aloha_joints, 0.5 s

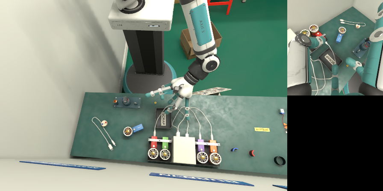R joints -47 41 107 -65 59 -84, 546 238 1014, 54 -55 -63, -82 -18 -54, 65, tips 0 -49 147, 113 -36 129, 21 29 138, -21 29 138, -110 -36 132. Torso joints 783. Base. Camera 775 255 1681, -36 -18 -92, -16 98 -13
[-0.821, 0.709, 1.861, -1.126, 1.030, -1.470, 0.41, 0.000, -0.049, 0.147, 0.113, -0.036, 0.129, 0.021, 0.029, 0.138, -0.021, 0.029, 0.138, -0.110, -0.036, 0.132, 0.783, 0.000, 0.000, 0.000]

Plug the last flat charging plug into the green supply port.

[-0.646, 0.703, 1.799, -0.922, 1.009, -1.692, 0.21, 0.000, -0.027, 0.133, 0.113, -0.036, 0.129, 0.013, 0.018, 0.133, -0.013, 0.017, 0.133, -0.113, -0.036, 0.129, 0.783, 0.000, 0.000, 0.000]
